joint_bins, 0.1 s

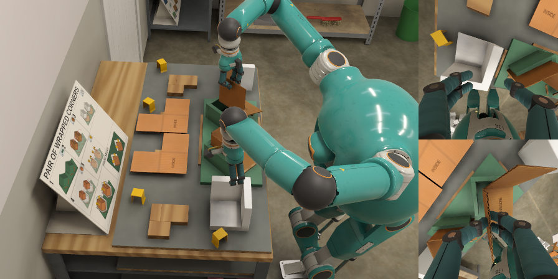R joints 124 93 -80 119 -65 101 19, 391 -301 221, -10 -7 -99, -81 -58 13, 0, tips 0 -7 144, 12 6 146, -12 7 146. L joints 135 57 -95 104 -59 75 -16, 448 57 185, -8 -11 -99, 8 -99 11, 55, tips 0 37 145, 12 -35 147, -12 -35 146. Torso joints 407. Base. Camera 687 930 1228, -13 -69 -71, -99 15 4

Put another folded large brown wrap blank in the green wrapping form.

129 128 127 128 128 128 128 0 128 128 128 128 128 128 128 128 128 128 125 129 129 124 130 120 111 128 128 128 128 128 128 128 128 128 128 128 128 128
